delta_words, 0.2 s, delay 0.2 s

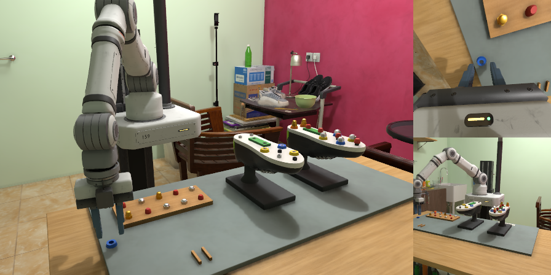R -217 393 594, 1 100 1, 96 -1 29, 34. Base. Camera 445, -1 30 95, 100 2 0

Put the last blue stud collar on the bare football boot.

R left 2 down 20 away 1 B500500500
